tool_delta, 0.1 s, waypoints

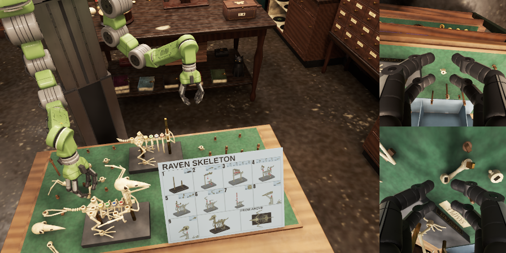R -443 910 623, 11 98 -19, 48 11 87, 23, tips 18 -20 146, 18 20 146, -18 20 146, -18 -20 146. L -21 797 1024, 4 98 -20, 98 0 19, 24, tips 18 20 147, 18 -20 146, -18 -19 146, -18 19 146. Base. Camera 979, -3 69 73, 100 4 0

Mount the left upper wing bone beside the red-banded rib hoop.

R499495505510497534501t500500500i500500500m500500500r500500500 L500500500500500500501t500500499i500500500m500500500r500500500 B500500500
